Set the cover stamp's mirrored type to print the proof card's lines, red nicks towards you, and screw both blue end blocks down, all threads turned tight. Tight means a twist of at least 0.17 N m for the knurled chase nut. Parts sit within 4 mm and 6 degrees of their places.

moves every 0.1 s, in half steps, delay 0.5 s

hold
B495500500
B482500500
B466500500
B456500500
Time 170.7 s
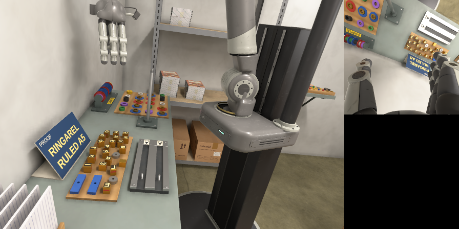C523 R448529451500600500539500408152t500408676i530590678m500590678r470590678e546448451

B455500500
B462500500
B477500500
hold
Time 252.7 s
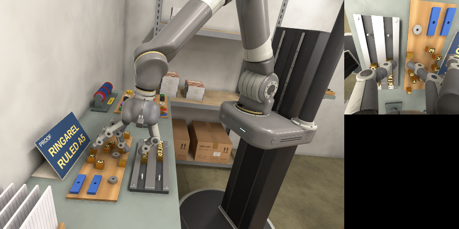C523 R479592398492600500400492497025t500475675i530617663m500523678r470615664e549458437

hold
R500516500
R500530500
R500530500500498500500
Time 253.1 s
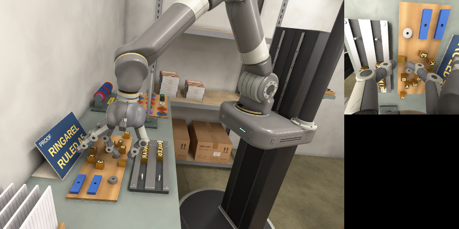C523 R473594396496600500400496497026t500474676i530624657m500524678r470624657e542463435

R502520500t500503500m500496500
R502512500t500504500m500495500
R500506500t500504500m500495500
Rt500501500m500499500
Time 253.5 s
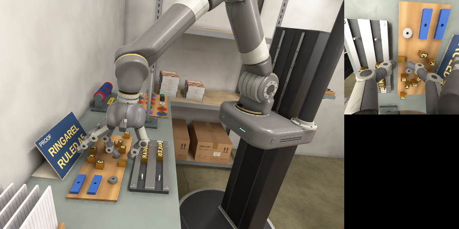C523 R473595396496600500400496497026t500474676i530624657m500523678r470624657e542463434

Rt500503499i500498502m500493498r500498502
R500498500t500508497i500494505m500486494r500494505
R500494500t500511496i500493506m500481492r500493506
R500474500t500511496i500492506m500483493r500492506
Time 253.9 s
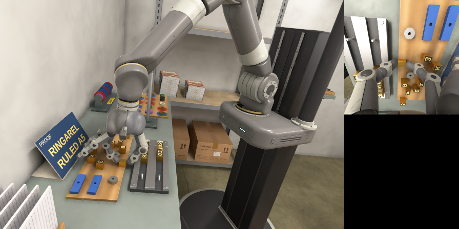C523 R474600396496600500400496496021t500476675i530624657m500521678r470624657e539465433

R504458503t500512496i500492506r500492506
R516458504500500498500i500492506r500492506
R531470507501500496500i500492505r500492505
R559486511499500492500i500492505r500492505
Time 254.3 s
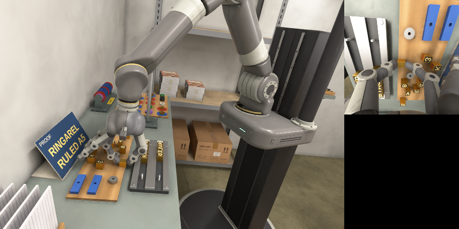C523 R474600396496600500400496496017t500478675i530621660m500518677r470621660e539465433

R583496515500500488500i500492505r500492505
R594498519500500486500i500492505r500492505
R592500518502500486500i500492504r500492504
R569506515502500488500
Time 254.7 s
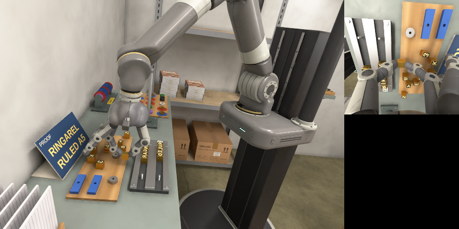C523 R476593397497600500400497497016t500478675i530611667m500518677r470611667e543462435

R541514508
R518522503501500496500i500497501r500497501
R506522501
R502516500500500498500
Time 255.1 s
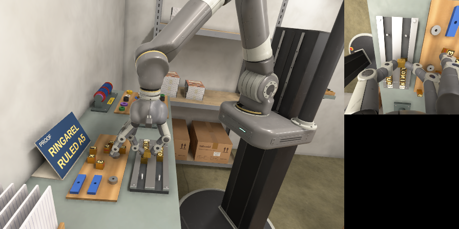C523 R494592400505600500400505496016t500478675i530601673m500518677r470601673e551457439

R500506500
hold
R500500500
hold
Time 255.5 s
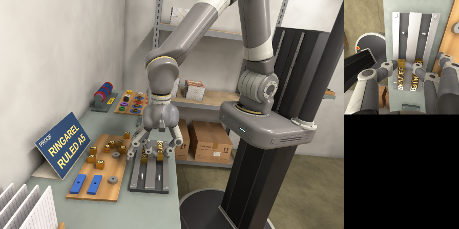C523 R503595402509600501400509496016t500478675i530596676m500518677r470596676e554455440

hold
R498504500500498500500
R496508499500496500500
R494508499
R496504501
hold
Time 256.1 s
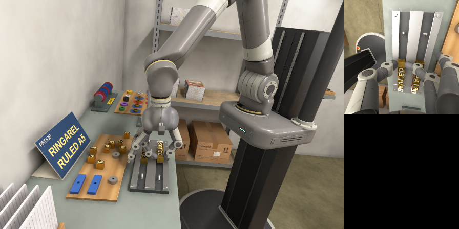C523 R503597402510600501401510496016t500478675i530595676m500518677r470595676e552456439

R498500502
R500500502
R500500502
hold
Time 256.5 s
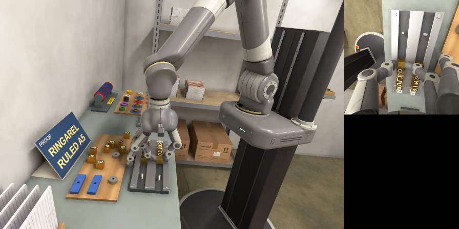C523 R502598402510599501401510495016t500478675i530595676m500518677r470595676e551457439

hold
R500500502t500506498m500492497
Rt500501500m500499500
R500498502t500498500m500501500
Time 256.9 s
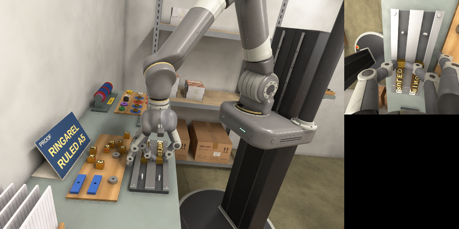C523 R502598402510599501401510495016t500478675i530595676m500518677r470595676e551457439

R500496502t500497500m500503500
R500484502
R498474502500496500500i500502499m500502500r500502499
R484470510500480502500i500515492m500502500r500515492
R465476519499460504500i500520489m500502500r500520489
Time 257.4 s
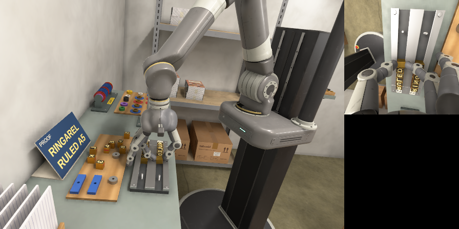C523 R502598402510600501401510495018t500477676i530595676m500519678r470595676e551457439

R443486532497436506500i500519488r500519488
R429496542497416506500i500514490r500514490
R424500545497412508500i500510492m500501500r500510492
R426500545495414507500i500507494r500507494
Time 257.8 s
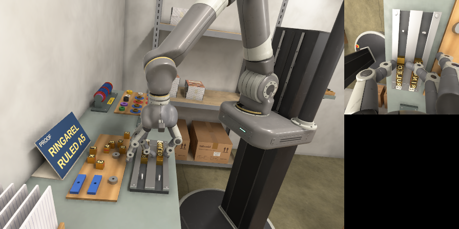C523 R501594403509600501401509491023t500475676i530596675m500521678r470596675e553456440

R429500544493416505500
R429500544493418505500r500502498
R433504538493422503500i500501499
R446510532495436503500
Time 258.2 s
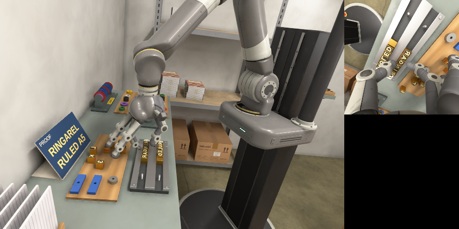C523 R488592411504600503419505442025t500475676i530619662m500523678r470619662e550456444

R462514522496456501500
R482510511498480502500
R495504503
R502502498500500500500
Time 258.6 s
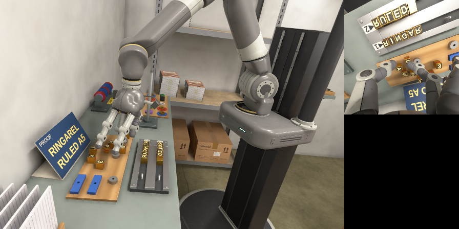C523 R472592420500600498470498405026t500475676i530624657m500524678r470624657e542459452

hold
hold
hold
R502512500
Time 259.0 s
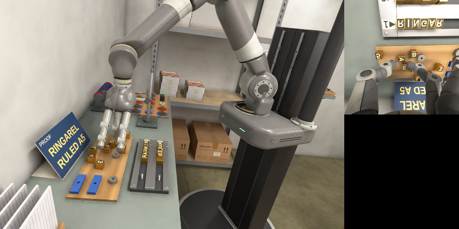C523 R465594424500600496498496400026t500475676i530624657m500524678r470624657e536463458

R500524500
R500524500t500499500
R500518500t500503500m500497500
R500512500t500504500m500496500
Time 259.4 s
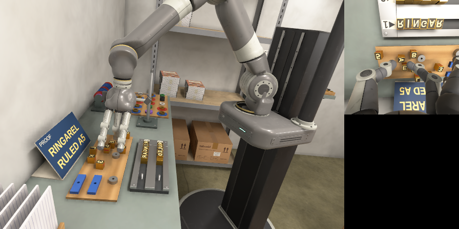C523 R465594424500600496498496400026t500475676i530624657m500524678r470624657e536463458

R500506500t500504500
Rt500499500m500500501
Rt500504499i500498502m500494498r500498502
R500498500t500508497i500495505m500486495r500495504
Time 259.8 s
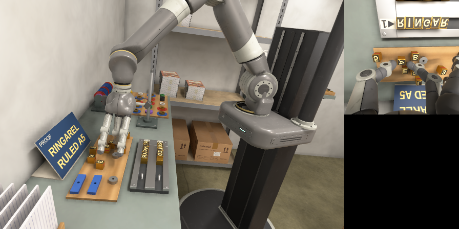C523 R465599424500600496498496400026t500474676i530624657m500523678r470624657e534465457

R498494500t500511496i500493506m500484494r500492506
R500474500t500511496i500492506r500492506
R502456498500504500500i500492506m500485494r500492506
R518458489502520500500i500492506r500492505
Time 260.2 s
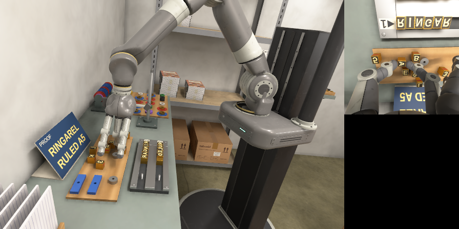C523 R465600424500600496498496400021t500477676i530624657m500521678r470624657e533465457

R536472475504540499500t500511496i500492505m500483493r500492505
R552486462507558497500i500492505r500492505
R564496455507572497500i500492505r500494504
R570500452507578497500i500492505r500494504
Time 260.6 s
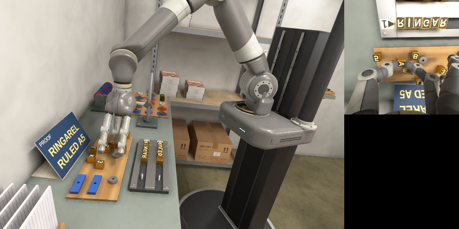C523 R465596424500600496497496400017t500479675i530616664m500519677r470616663e534464458

R570498450507580495500i500492504r500494504
R570498450507582493500r500493504
R572500450505586493500i500496502r500493504
R575500449503586492500i500496501
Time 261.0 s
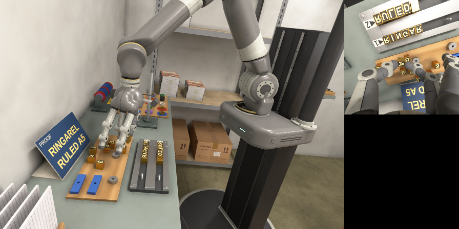C523 R474591418500600499463499407016t500479675i530607670m500518677r470606670e542459453

R563506457501572492500
R545514469501554494500
R525520484501528496500
R509522495498508498500
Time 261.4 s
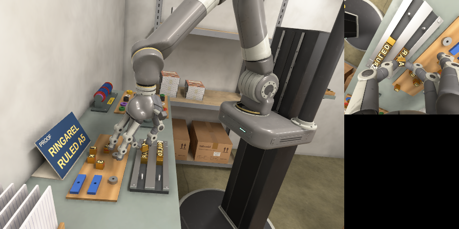C523 R490591407504600503415505448016t500479675i530598675m500518677r470599674e550457444

R500516502
R498506502
hold
R500500500500500502500
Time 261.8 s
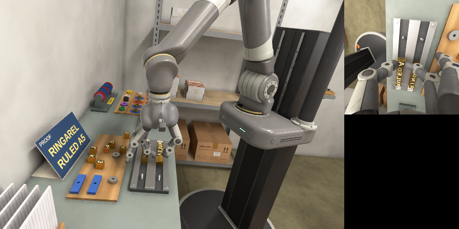C523 R502593398510600501401510494016t500479675i530594676m500518677r470595676e554456439

hold
hold
R500504502500502500500
R500508502
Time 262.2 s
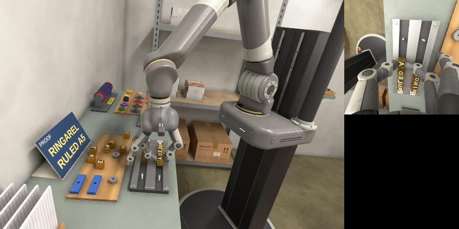C523 R503596398510599500401510496016t500479675i530594676m500518677r470595676e552457438

R498506502
R496502501
R496502501
R500504502
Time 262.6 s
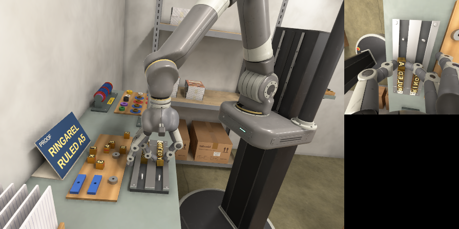C523 R503596398510600500401510496016t500479675i530594676m500518677r470595676e553456438

R502504502
R502504502
hold
hold
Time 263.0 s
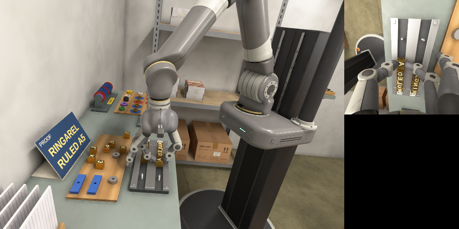C523 R502597398510600500401510497016t500479675i530594676m500518677r470595676e552457437

hold
Rt500506498m500492497
R500498502t500500499m500499500
Rt500498500m500501500
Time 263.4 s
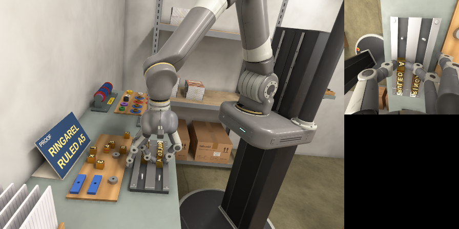C523 R502598399510600500401510497016t500479675i530594676m500518677r470595676e551457437

R500496502t500497500m500502500
R500484500
R498474502i500502499r500502499
R492472511i500516492m500502500r500515492
R480476525500500502500t500499500i500519490r500520488
R462486549501500504500t500499501i500521487r500520487
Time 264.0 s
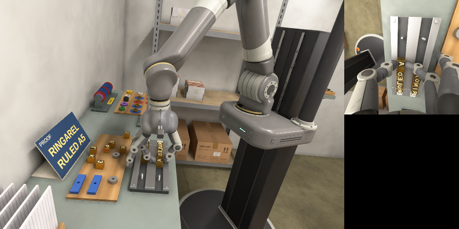C523 R502598399510600500401510497019t500477675i530594676m500520678r470595676e551457437

R447496569501500506500i500516489m500501501r500515489
R437500577499498508500i500511492r500510492
R432500585499498508500i500506495m500501500r500506495
R432500585501500508500
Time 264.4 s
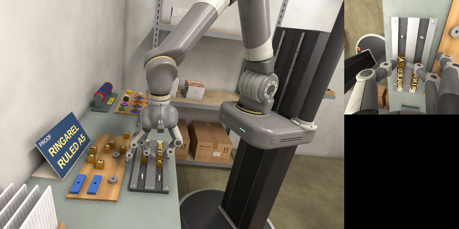C523 R501593400509600500401509497023t500475675i530599674m500522677r470600674e554456439

R433500583501500508500
R437500579501498508500i500502498
R442502574501498508500i500503497
R457508554501500506500
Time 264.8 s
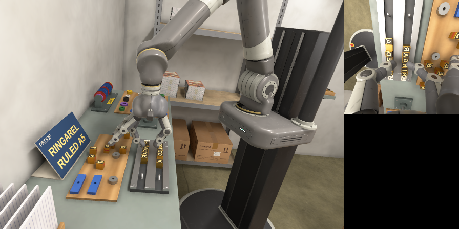C523 R490592414505600500400505496026t500474676i530622659m500523678r470621660e553455444

R472514534499500504500e481508517
R488512514e488506512
R497506504
hold
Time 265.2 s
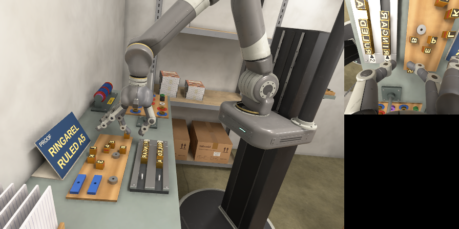C523 R475592432499600500400499495026t500474676i530622659m500524678r470624657e548457449

hold
Ri500504496
hold
R500502500
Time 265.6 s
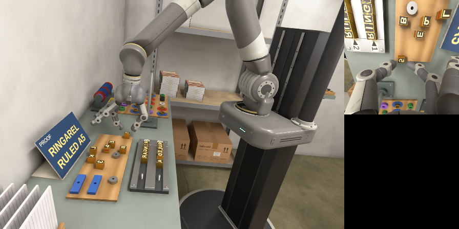C523 R468594441497600499400496495026t500474676i530622659m500524678r470624657e543459453

R500512500
R500522500
R500524500
R500520500t500505500i500502498m500497500
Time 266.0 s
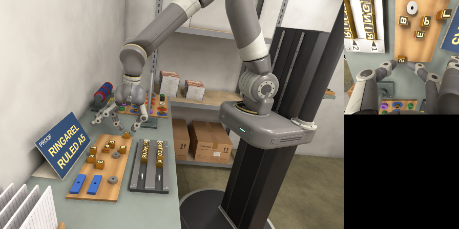C523 R468594441496600500400496495026t500474676i530622659m500524678r470624657e543459453

R500512500m500496500
R500506500t500505500m500496500
Rt500501500i500503497m500499500
Rt500505498i500502498m500493498r500498501
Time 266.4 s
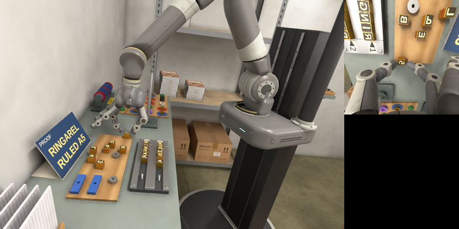C523 R468597441496600500400496495026t500474676i530622659m500524678r470624657e542460453

R500498500t500509496i500498501m500486494r500494505
R500492500t500512495i500495504m500482493r500493506
R500474502i500493505r500492506
R502458498t500512496i500495504m500482494r500492506
R513460484i500497502m500482493r500492506
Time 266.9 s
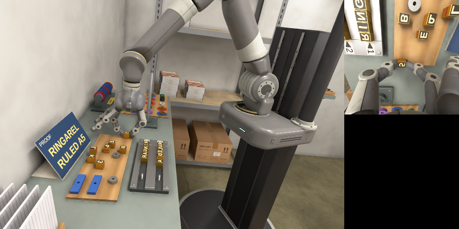C523 R469600441496600500400496495020t500478676i530621660m500521678r470624657e540461452

R524470463500502498500r500492505
R542486440501502494500t500511496r500492505
R555496421501500492500i500501499r500492505
R562500412501500492500r500492505
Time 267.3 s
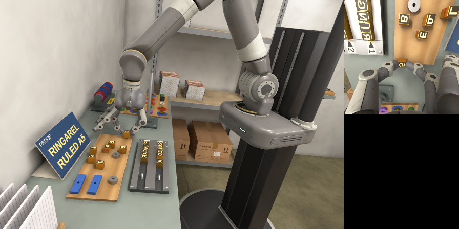C523 R468597441496600500400496495016t500480675i530612667m500520677r470617663e542460453

R564500411501500492500
R562500410499500492500
R562500412499500492500
R562500412499502492500
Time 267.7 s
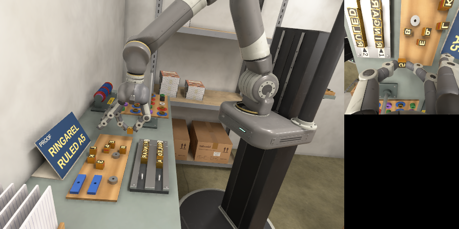C523 R474591433498600500400498496016t500480675i530606672m500520677r470607670e548456450

R559500416499502492500
R547506434499500494500
R531514456
R516520478500500498500
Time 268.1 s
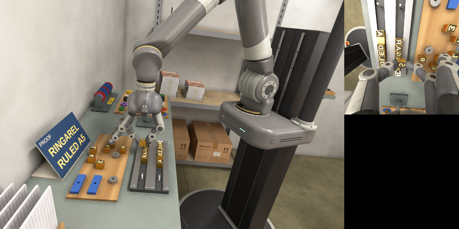C523 R488591413504600501400504495016t500480675i530603674m500520677r470599675e552455444

R505522495
R500516500
R500506502
R500500502498500500500
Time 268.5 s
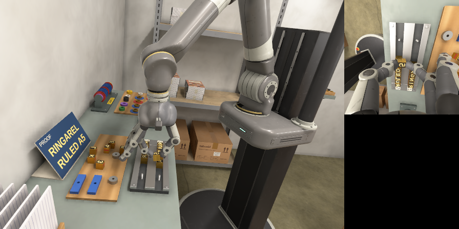C523 R501591395509600501400509496016t500480675i530603674m500520677r470599675e554456438

hold
hold
hold
R500502500
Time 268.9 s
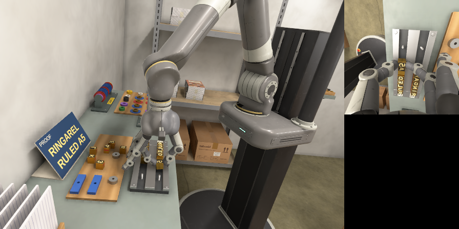C523 R503596393510600501401510496016t500480675i530603674m500520677r470599675e552458435

R500506502
R497506504
R496504501
R498502502
R500504502
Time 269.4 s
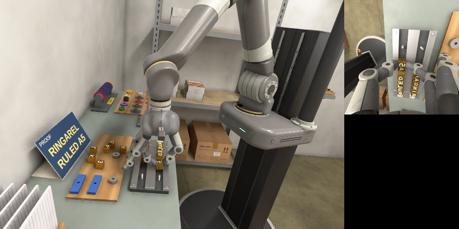C523 R503596393510600500401510496016t500480675i530603674m500520677r470599675e552458436

R500504502
R502504502
hold
hold
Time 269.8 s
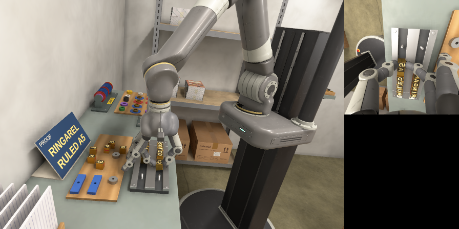C523 R502597393510600500401510496016t500480675i530603674m500520677r470599675e551458435

hold
Rt500506498i500503498m500491497
R500500502t500501500i500501500m500499500
R500498502t500498500m500501500
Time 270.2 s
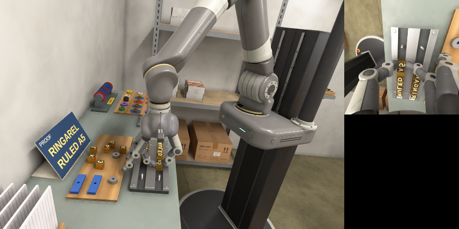C523 R503598394510600500401510496016t500480675i530603674m500520677r470599675e550458435

R500494502t500497500m500502500
R500484500i500500501m500502500
R498474500t500497500i500500501r500502499
R493472503500490500500i500510494m500501500r500512493
R489476508500474500500t500498500i500513491r500515491
R476486514500450502500i500513491r500513491
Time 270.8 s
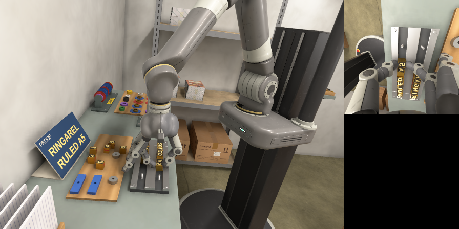C523 R503598394510600500401510496019t500479676i530602674m500521678r470599675e550458435

R464496521499428504500t500499500i500508494r500509493
R458500526499412506500i500512490r500506495
R455500529497406506500i500507494
R453500529495404503500i500507494
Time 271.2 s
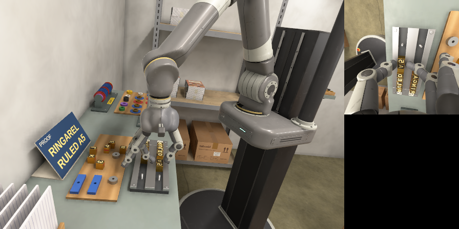C523 R502593394510600501401510493024t500476676i530606672m500523678r470603673e553457437

R453500529495406503500r500506495
R455500529495408503500
R457500528496410501500
R457500528496412501500r500505496
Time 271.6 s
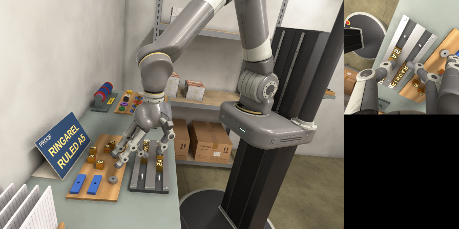C523 R495592398505600504417507445025t500475676i530618663m500523678r470613666e550457440

R456500526496414499500r500505496
R458500526496414499500r500505496
R458502526494414499500r500505496
R458500526494416497500e463524545
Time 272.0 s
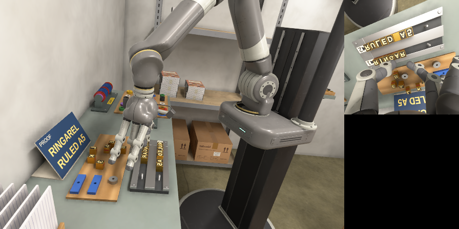C523 R484592405501600502475502403025t500474676i530625657m500523678r470617664e546458446

R458500526496416497500e459528542
R458500526499414496500e456536550
R458500524499416496500e456540548
R458502524499420496500
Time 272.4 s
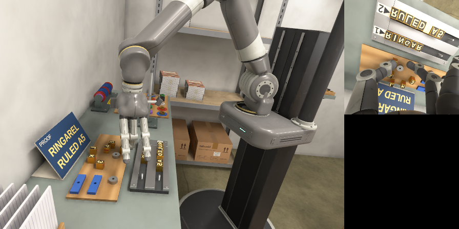C523 R475592411500600499542499409025t500474676i530625657m500523678r470621660e539461454

R469508517498438498500
R482514509500462498500
R491512507500482500500
hold
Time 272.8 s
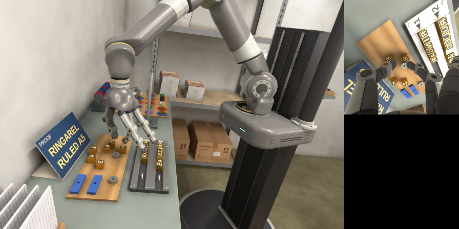C523 R465592416505600498589495455026t500474676i530625657m500523678r470625657e530468464

R500502500
hold
hold
hold
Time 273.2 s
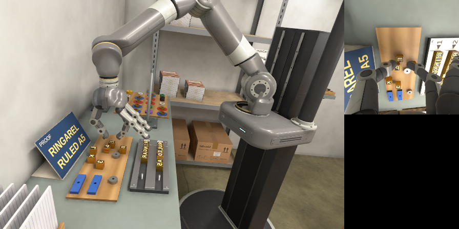C523 R458593421508600500600492500026t500474676i530625657m500523678r470625657e523475469

R500512500
R500524500
R500526500
R502520502t500504500m500496500
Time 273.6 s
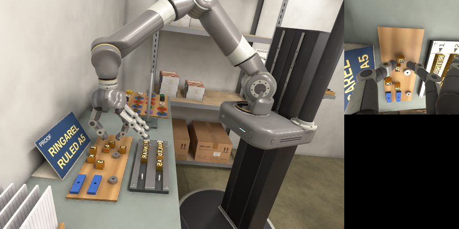C523 R458594421508600500600492503026t500474676i530625657m500523678r470625657e522475470

R502512500t500505500m500495500
R500504500t500505500m500495500
Rt500502499i500499501m500496499r500499501
Rt500506498i500496503m500489496r500495504
